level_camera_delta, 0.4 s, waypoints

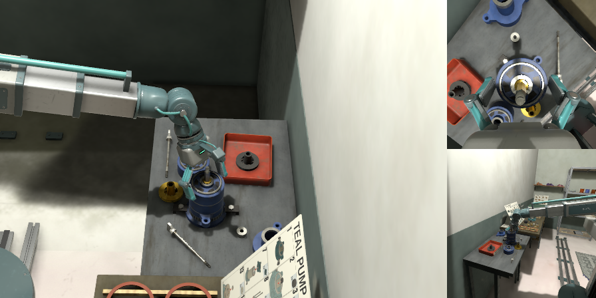R 9 1190 969, 30 91 -30, -71 0 -71, 96. Base. Camera 1252, 3 73 68, 100 -4 0

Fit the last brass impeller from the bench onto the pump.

R490450520500501500460 B500499500
